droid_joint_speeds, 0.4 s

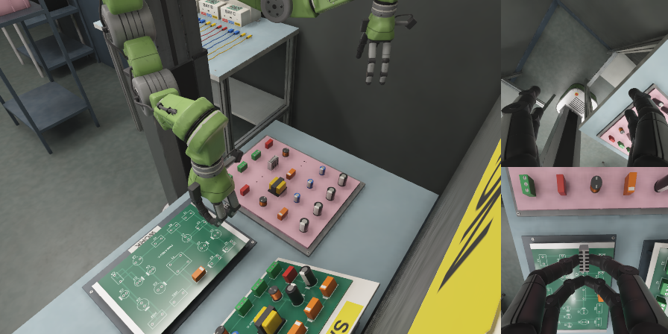R joints 17 -6 36 85 116 153 96, 455 -310 81, 0 1 -100, 100 6 0, 7, tips 18 -11 145, 18 11 146, -18 4 145, -18 -5 145. L joints 14 -18 81 55 106 164 -138, 473 294 191, 0 0 -100, 64 -77 0, 126, tips 18 74 147, 18 -74 147, -18 -74 147, -18 74 147. Torso joints 815. Base. Camera 828 -576 682, -49 50 -71, 73 68 -3

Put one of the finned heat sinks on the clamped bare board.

[0.44, 0.57, -0.27, -0.43, 0.25, -0.31, -0.19, 1.00, 0.000, 0.000, 0.000, 0.000, 0.000, 0.000, 0.000, 0.000, 0.000, 0.000, 0.000, 0.000, 0.00, 0.00, 0.00, 0.00, 0.00, 0.00, 0.00, 0.00, 0.000, 0.000, 0.000, 0.000, 0.000, 0.000, 0.000, 0.000, 0.000, 0.000, 0.000, 0.000, 0.000, 0.000, 0.000, 0.000]
